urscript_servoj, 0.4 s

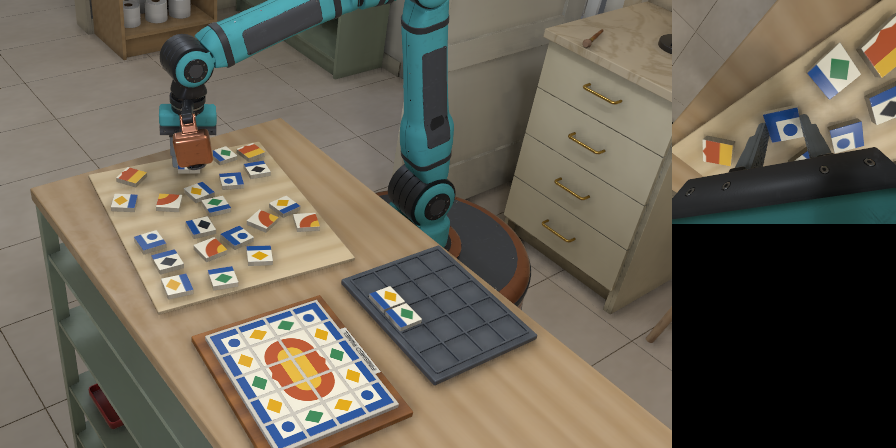R joints 14 4 102 -1 73 -68, 676 -177 895, 0 0 -100, -80 59 0, 44. Camera 1524 989 1824, -60 -53 -60, -71 70 9
servoj([0.2497, 0.0774, 1.7727, -0.0168, 1.2812, -1.1793])
rq_move(153)

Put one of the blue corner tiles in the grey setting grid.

servoj([0.1822, 0.0497, 1.7434, -0.0156, 1.3402, -1.1521])
rq_move(174)
